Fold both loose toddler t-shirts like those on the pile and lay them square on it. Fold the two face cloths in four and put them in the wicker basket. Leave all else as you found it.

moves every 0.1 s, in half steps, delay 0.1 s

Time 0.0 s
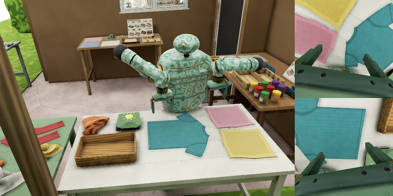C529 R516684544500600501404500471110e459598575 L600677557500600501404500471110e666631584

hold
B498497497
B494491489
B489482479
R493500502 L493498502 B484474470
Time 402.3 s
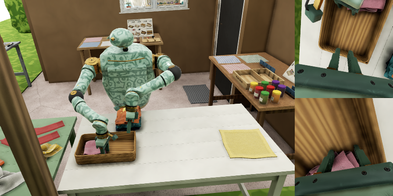C529 R430731504500600496482496402053e383663560 L465702518483595476493524597021e536631565

R499502498500500498500
R499500496502500499500
R499502496
hold
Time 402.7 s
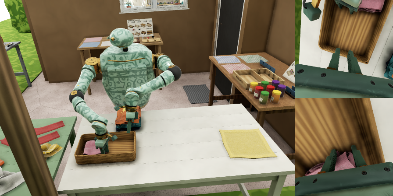C529 R430731503501600497482497402040e384663560 L465702518483595476493524597021e536631565

R500500500
hold
hold
R500500500500500500490
R499502498500498500490
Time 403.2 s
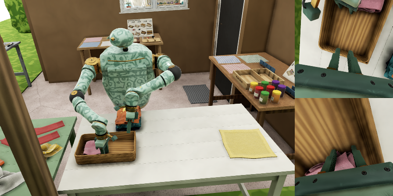C529 R429731503501600497482497402038e384663560 L465702518483595476493524597021e536631565

R499502496500498500497
R499500496
hold
hold
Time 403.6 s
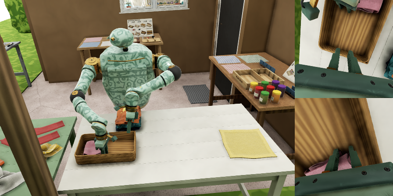C529 R429731502501600498483498402027e385663560 L465702518483595476493524597021e536631565

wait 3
R506488501
R510476500
R512460501498500501500
R508448502496498501500
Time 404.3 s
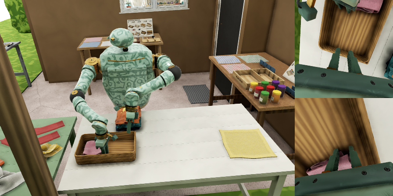C529 R430729502501600498483498402026e385662560 L465702518483595476493523597021e536631565

R504442501494496500500
R504444501494496500500
R504444499492496500500
R504444499492496500500
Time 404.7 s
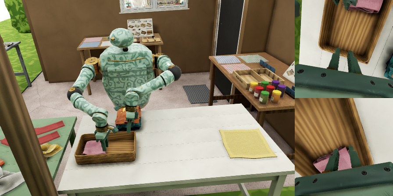C529 R432717503500600493485493401026e382656559 L465702518483595476493523597021e536631565

R502444499494496500500
R500444498494496500500
R500456500494496499500
R502470500496498499500
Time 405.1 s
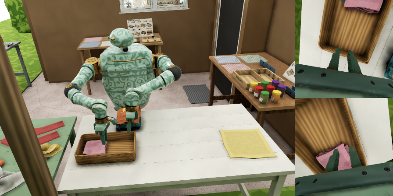C529 R432705502500599487488487402026e379651558 L465702518483595476493523597021e536631565

R500484500
hold
hold
hold
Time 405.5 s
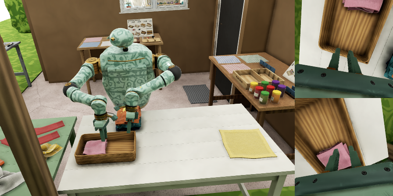C529 R432701502501599486489486402026e378649558 L465702518483595476493523597021e536631565

hold
B500501500
B499505500
B499511500
B498518500
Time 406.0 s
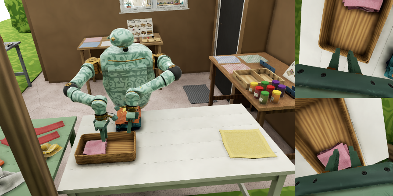C529 R433701502501599486489486402026e379649558 L466702518483595476493523597021e537631565

B497524500
B497528500
B496533500
B496539500
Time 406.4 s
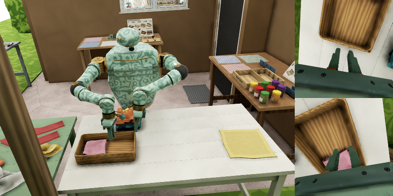C529 R444701504501599486489486402026e388649560 L477702520483595476493524597021e546631567

B495544500
B494548500
B494551501
B494554501
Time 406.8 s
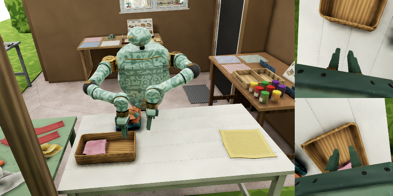C529 R464701508501599486489486402026e407649564 L497702524483595476493523597021e565631570

B494557500
B493560500
B493562500
B493563500
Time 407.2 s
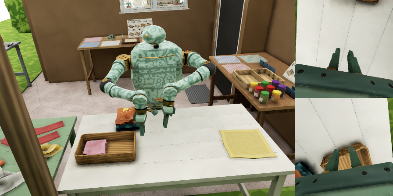C529 R490701512501599486489486402026e432649568 L522702528483595476493523597021e590631575

B493563500
B493562501
B493562501
B493562500
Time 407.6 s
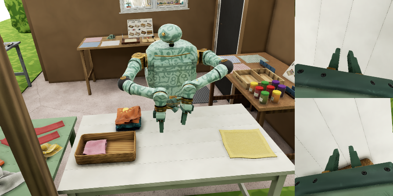C529 R517701517501599486489486402026e459649573 L550702533483595476493523597021e617631580

B493560500
B493557500
B494555500
B494551500
